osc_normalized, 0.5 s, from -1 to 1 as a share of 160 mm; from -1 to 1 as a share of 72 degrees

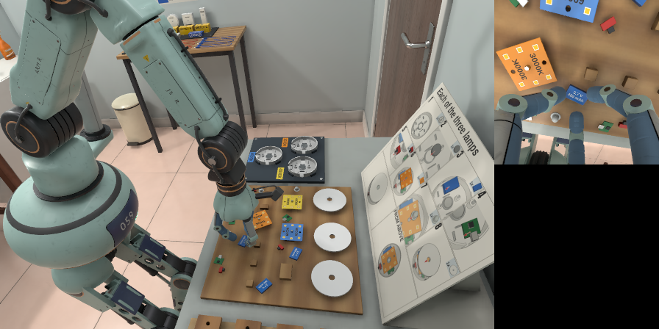R 401 -64 34, -1 0 -100, -30 -96 0, 29, tips 0 -23 147, 19 11 146, -19 11 146. Base. Camera 582 -529 617, -23 76 -61, 97 18 -14

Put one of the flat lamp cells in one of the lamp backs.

[-0.002, -0.002, -0.059, 0.000, 0.000, 0.000, 0.59, 0.000, 0.000, 0.000, 0.000, 0.000, 0.000, 0.000, 0.000, 0.000, 0.000, 0.000, 0.000]
